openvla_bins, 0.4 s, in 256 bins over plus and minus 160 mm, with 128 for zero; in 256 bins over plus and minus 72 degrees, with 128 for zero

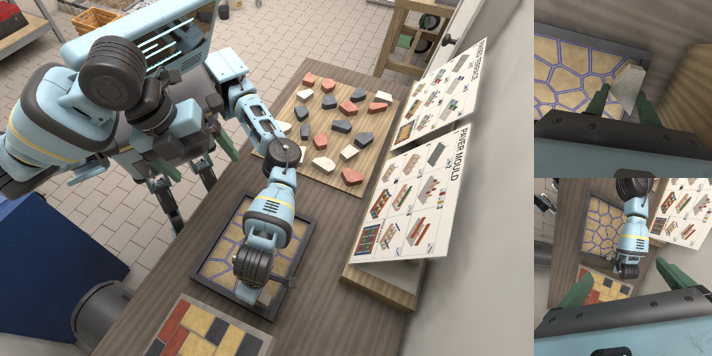R -115 -24 538, 38 52 76, 92 -30 -25, 110. L -28 298 798, 0 56 83, -44 74 -51, 47. Base. Camera 927, -1 -56 -83

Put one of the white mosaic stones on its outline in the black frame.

128 128 128 128 128 128 255 131 140 145 128 129 127 87 128 128 128
